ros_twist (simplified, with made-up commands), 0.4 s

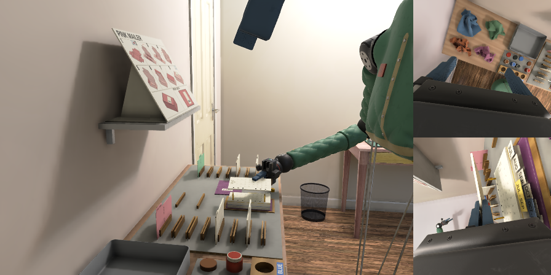R 519 -290 109, 65 75 -15, -2 -18 -98, 4. L 586 762 604, 36 2 -93, 4 -100 0, 110. Base. Camera 599 1050 573, 9 -97 -21, -100 -9 -1

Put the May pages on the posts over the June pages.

right_twist: {linear: {x: 0.001, y: 0.003, z: -0.012}, angular: {x: 0.00, y: 0.01, z: -0.01}}
right_gripper: {position: 0.000}
left_twist: {linear: {x: 0.001, y: -0.001, z: 0.000}, angular: {x: 0.00, y: 0.00, z: 0.00}}
left_gripper: {position: 0.110}
cmd_vel: {linear: {x: 0.000, y: 0.000}, angular: {z: 0.000}}
